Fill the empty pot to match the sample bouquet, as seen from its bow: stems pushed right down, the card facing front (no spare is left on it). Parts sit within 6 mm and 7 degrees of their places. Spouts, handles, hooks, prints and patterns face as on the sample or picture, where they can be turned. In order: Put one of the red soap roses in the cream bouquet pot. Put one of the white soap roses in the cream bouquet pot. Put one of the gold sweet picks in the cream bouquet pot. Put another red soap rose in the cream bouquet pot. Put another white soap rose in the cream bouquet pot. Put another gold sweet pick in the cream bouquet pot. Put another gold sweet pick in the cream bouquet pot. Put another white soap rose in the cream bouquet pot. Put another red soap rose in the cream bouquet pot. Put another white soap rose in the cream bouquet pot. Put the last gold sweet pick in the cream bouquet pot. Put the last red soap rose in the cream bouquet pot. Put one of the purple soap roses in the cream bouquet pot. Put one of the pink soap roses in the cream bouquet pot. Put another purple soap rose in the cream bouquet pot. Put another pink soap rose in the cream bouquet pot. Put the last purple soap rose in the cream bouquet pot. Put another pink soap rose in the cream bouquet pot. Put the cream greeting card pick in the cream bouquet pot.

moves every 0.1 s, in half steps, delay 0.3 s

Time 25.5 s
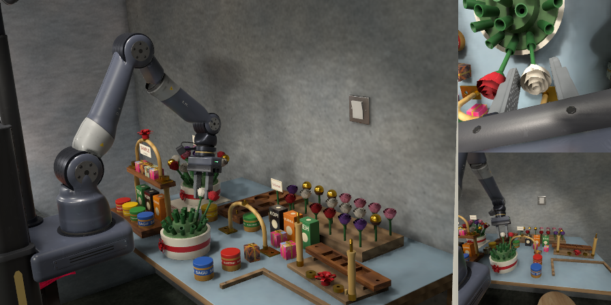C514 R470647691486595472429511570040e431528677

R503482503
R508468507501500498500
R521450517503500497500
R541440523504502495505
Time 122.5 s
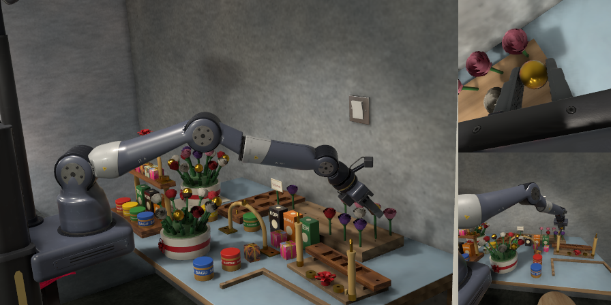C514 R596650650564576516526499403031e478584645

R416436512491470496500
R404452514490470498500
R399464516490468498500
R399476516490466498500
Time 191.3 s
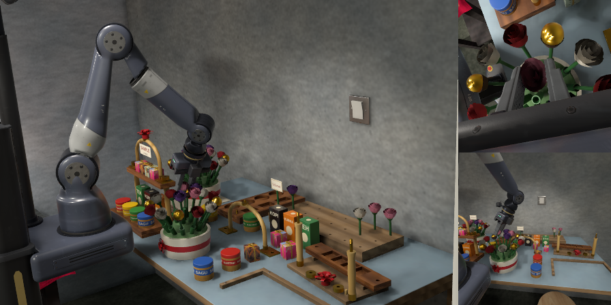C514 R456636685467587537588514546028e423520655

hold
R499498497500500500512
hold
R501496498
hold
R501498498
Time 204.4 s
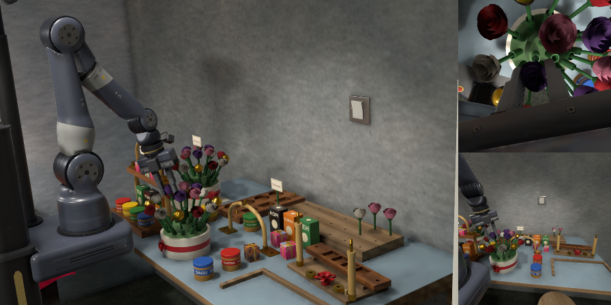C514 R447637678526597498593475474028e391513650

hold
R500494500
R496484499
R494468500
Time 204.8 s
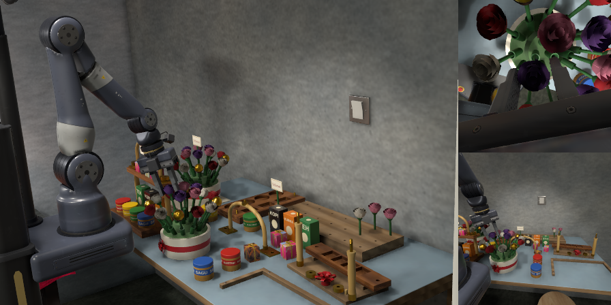C514 R447636678526597497593474473040e390513649

R496442500
R507426498503504499505
R545444494508510497500
R585474491510512496500
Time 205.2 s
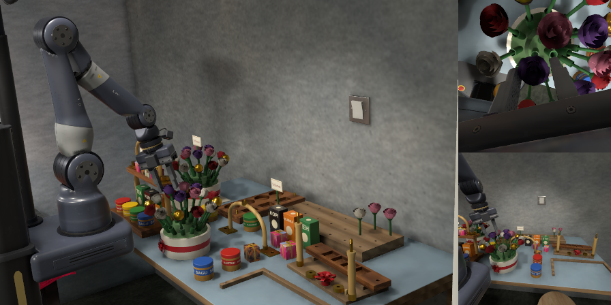C514 R446631678526597497593474473040e382513643

R605498490511514494500
R610508490512516492500
R608514489512518492500
R608514489512518492500
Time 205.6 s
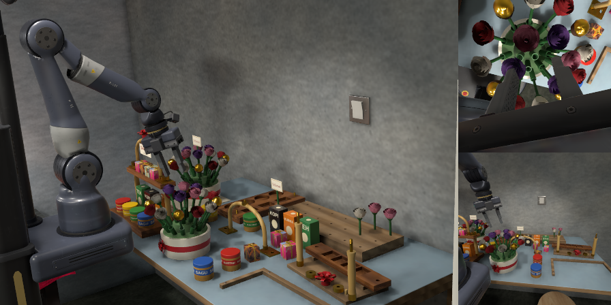C514 R455621677528596501591474467045e381513644

R608514487514518491500
R608512487515520489500
R608512489515520489500
R608514489516520491500
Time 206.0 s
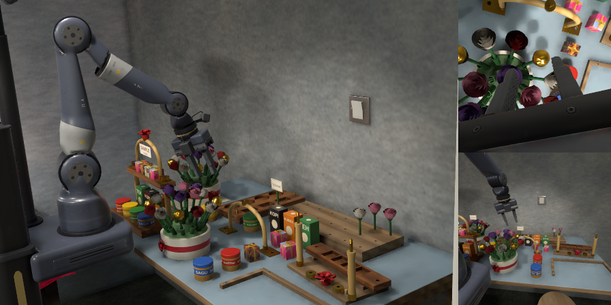C514 R479623675533594506584473453045e399513652

R608514489516520491500
R610512490517522490500
R608512489517522490500
R606512488517522490500
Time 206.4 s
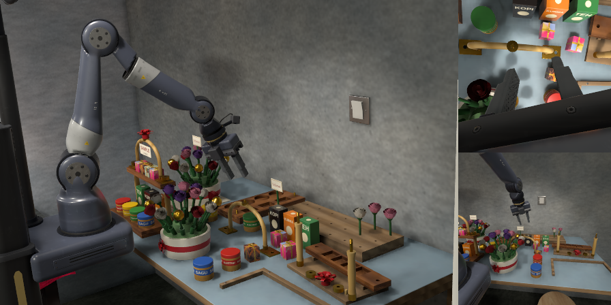C514 R502626672540591511575475438045e417517654

R605512490517522490500
R605512490517520490500
R607514491517520490500
R606518493515520489500
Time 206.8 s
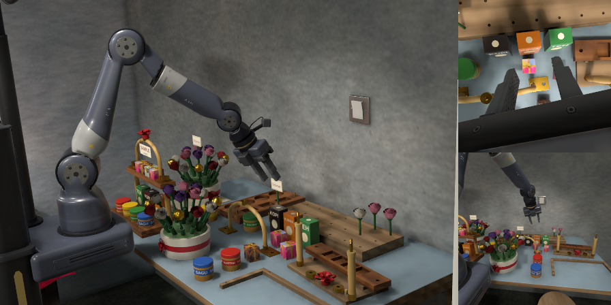C514 R526629669548586515562479424045e434524654

R604520494514520491500
R603524496516520491500
R602528497514518491500
R599534500514518491500
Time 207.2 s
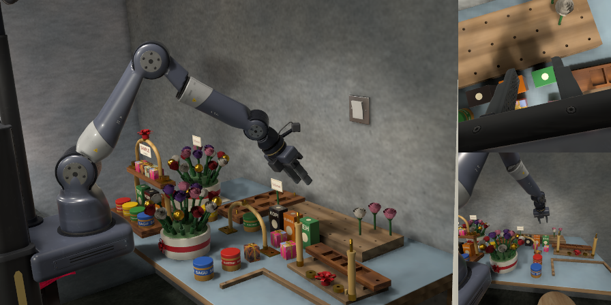C514 R550632667557581518548485414045e449535653

R597540504514516491500
R592544506512516492500
R580546510509514493500
R566546513509510495500
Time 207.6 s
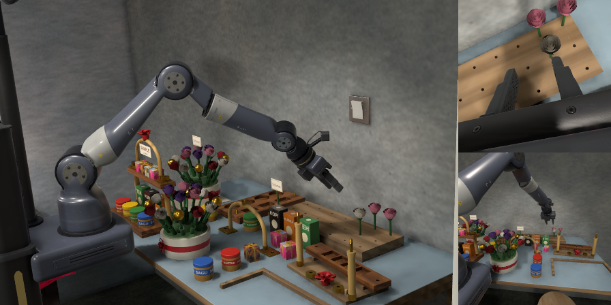C514 R573638666564575518535493406045e463551653

R545536511506506496500
R525522508503504497500
R509508506
R499502502501500498500
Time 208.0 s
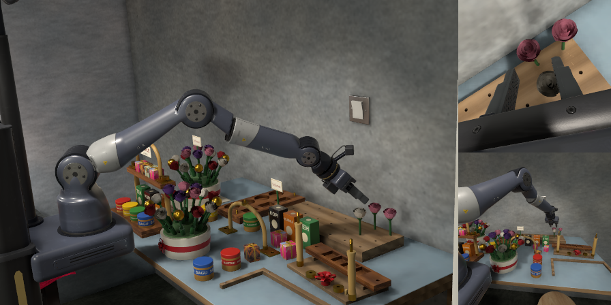C514 R592649667569571516524499403045e476574654

R497498501
hold
hold
hold
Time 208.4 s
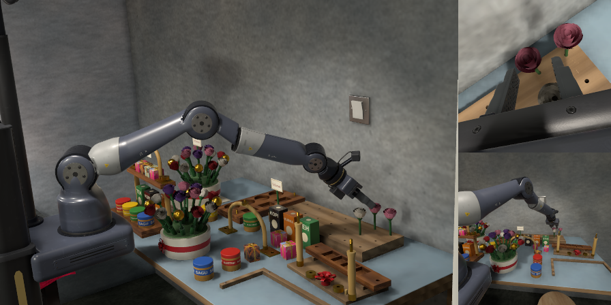C514 R595652668570570517523500403045e476577654

R497496501
R496496500
hold
R498496499
hold
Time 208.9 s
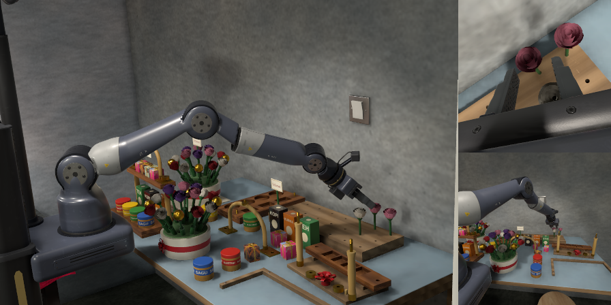C514 R594651668570570517523500403045e476576654

hold
R512512509496500500500
R525524518493500502500
R529530518493500502500
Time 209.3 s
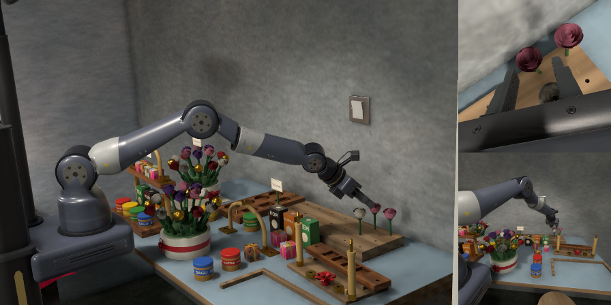C514 R594651668570570517523500403045e476576654

R527526508
R517518505
R507510503
R502502501
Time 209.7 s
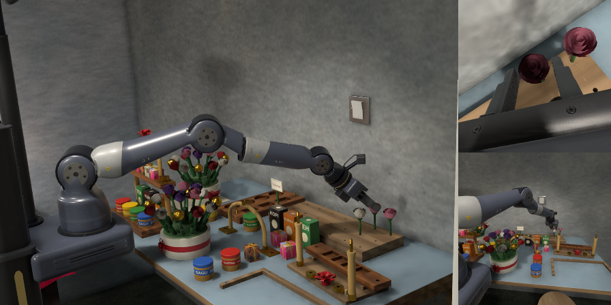C514 R600656671569571513523496403045e479587657

hold
hold
R497498501500500500479
hold
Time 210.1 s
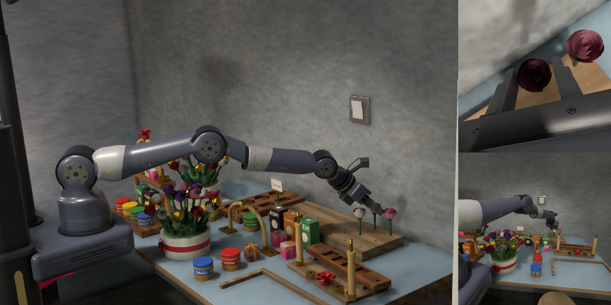C514 R602659672569571513523496403045e480595657

hold
R498498499
hold
hold
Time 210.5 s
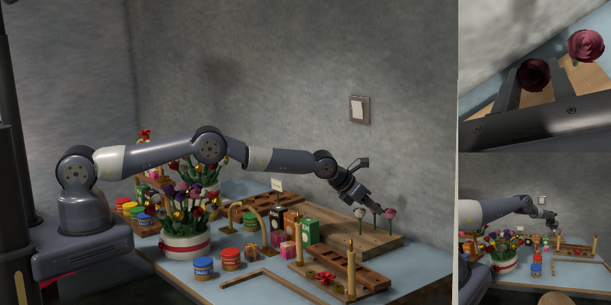C514 R602659672569571513523496403033e480596657

hold
R498484499
R498464499500498500495
R498434499500496500500
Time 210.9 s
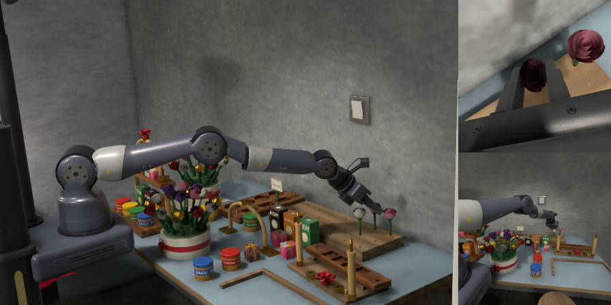C514 R602659672569571513523496403028e480596657

R494412500500494500500
R480402501498488499500
R466402499499482497500
R447410498499478497500
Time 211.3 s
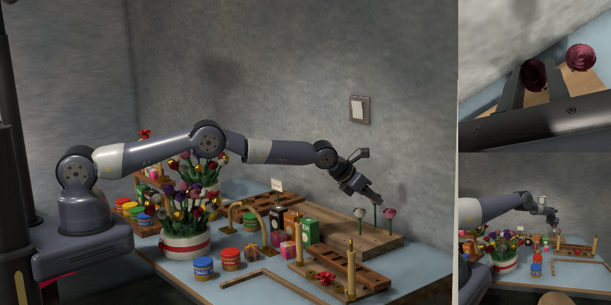C514 R602649672569571515525496403028e479591657

R432418497499476497500
R419430498499476497500
R410442499499474497500
R405452497499472497500
